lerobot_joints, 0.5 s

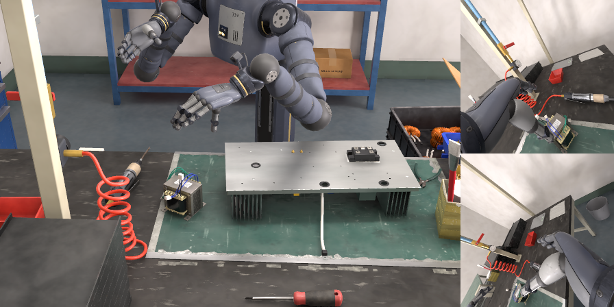R joints 40 11 -40 139 2 -95 129, 490 8 302, 53 83 -16, 79 -55 -25, 96, tips 15 -12 123, 21 106 124, 4 106 125, -13 107 122, -28 104 102. L joints 32 45 10 99 65 -76 -6, 596 397 228, 36 -25 -90, -89 20 -41, 96, tips 15 12 123, 21 -106 124, 4 -106 125, -13 -107 122, -28 -104 102. Torso joints 616. Camera 1377 1406 887, -57 -65 -50, -74 67 -1
{"right_j1.pos": 39.8, "right_j2.pos": 11.0, "right_j3.pos": -39.6, "right_j4.pos": 138.7, "right_j5.pos": 2.4, "right_j6.pos": -94.5, "right_j7.pos": 128.5, "right_grip.pos": 100, "right_thumb_x.pos": 14.9, "right_thumb_y.pos": -12.0, "right_thumb_z.pos": 123.1, "right_index_x.pos": 21.1, "right_index_y.pos": 105.6, "right_index_z.pos": 124.2, "right_middle_x.pos": 3.9, "right_middle_y.pos": 106.3, "right_middle_z.pos": 125.3, "right_ring_x.pos": -12.6, "right_ring_y.pos": 106.7, "right_ring_z.pos": 121.6, "right_little_x.pos": -28.1, "right_little_y.pos": 104.3, "right_little_z.pos": 102.2, "left_j1.pos": 32.1, "left_j2.pos": 45.3, "left_j3.pos": 9.7, "left_j4.pos": 98.6, "left_j5.pos": 65.2, "left_j6.pos": -76.0, "left_j7.pos": -6.0, "left_grip.pos": 100, "left_thumb_x.pos": 15.0, "left_thumb_y.pos": 12.0, "left_thumb_z.pos": 123.1, "left_index_x.pos": 21.1, "left_index_y.pos": -105.6, "left_index_z.pos": 124.2, "left_middle_x.pos": 4.0, "left_middle_y.pos": -106.2, "left_middle_z.pos": 125.3, "left_ring_x.pos": -12.6, "left_ring_y.pos": -106.9, "left_ring_z.pos": 121.5, "left_little_x.pos": -28.2, "left_little_y.pos": -104.4, "left_little_z.pos": 102.2, "t1.pos": 615.8}

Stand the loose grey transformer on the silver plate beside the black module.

{"right_j1.pos": 39.8, "right_j2.pos": 11.0, "right_j3.pos": -39.6, "right_j4.pos": 138.7, "right_j5.pos": 2.5, "right_j6.pos": -94.5, "right_j7.pos": 128.5, "right_grip.pos": 100, "right_thumb_x.pos": 14.9, "right_thumb_y.pos": -12.0, "right_thumb_z.pos": 123.1, "right_index_x.pos": 21.1, "right_index_y.pos": 105.6, "right_index_z.pos": 124.2, "right_middle_x.pos": 3.9, "right_middle_y.pos": 106.3, "right_middle_z.pos": 125.3, "right_ring_x.pos": -12.6, "right_ring_y.pos": 106.7, "right_ring_z.pos": 121.6, "right_little_x.pos": -28.1, "right_little_y.pos": 104.3, "right_little_z.pos": 102.2, "left_j1.pos": 39.2, "left_j2.pos": 48.3, "left_j3.pos": -6.7, "left_j4.pos": 92.4, "left_j5.pos": 62.0, "left_j6.pos": -74.5, "left_j7.pos": -19.0, "left_grip.pos": 100, "left_thumb_x.pos": 15.0, "left_thumb_y.pos": 11.9, "left_thumb_z.pos": 123.1, "left_index_x.pos": 21.1, "left_index_y.pos": -105.6, "left_index_z.pos": 124.2, "left_middle_x.pos": 4.0, "left_middle_y.pos": -106.2, "left_middle_z.pos": 125.3, "left_ring_x.pos": -12.6, "left_ring_y.pos": -106.9, "left_ring_z.pos": 121.5, "left_little_x.pos": -28.2, "left_little_y.pos": -104.4, "left_little_z.pos": 102.2, "t1.pos": 615.9}
